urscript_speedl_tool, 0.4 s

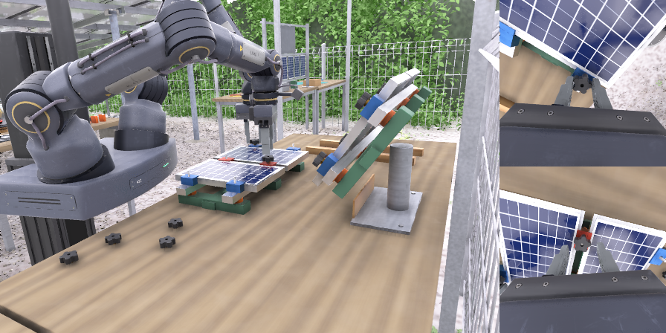R 36 245 993, 0 100 0, -20 0 -98, 46. L 1 270 1217, 0 100 0, -100 0 5, 31. Base. Camera 362, -2 29 96, 100 5 0

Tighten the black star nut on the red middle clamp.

speedl(in_tool([0.001, -0.002, 0.057, -0.02, 0.01, 0.00]), a=5) # right
rq_move(240) # right
speedl(in_tool([0.000, 0.000, 0.000, 0.00, 0.00, 0.00]), a=5) # left
rq_move(254) # left
set_base([0.000, 0.000, 0.000])
